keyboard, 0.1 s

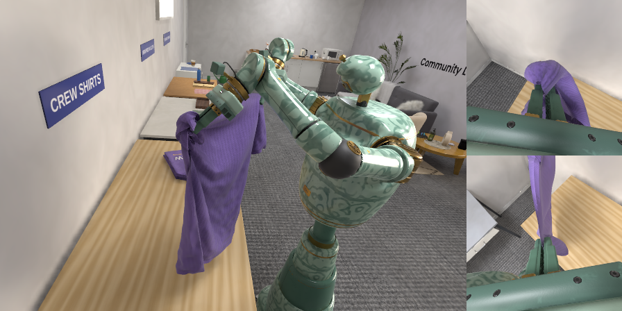R 121 260 934, -31 79 -54, -86 1 51, 3. L -71 259 631, -69 67 -28, -36 2 93, 7. Base. Camera 1781, 4 46 88, 100 -9 0

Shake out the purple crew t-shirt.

R> x3 L> x2
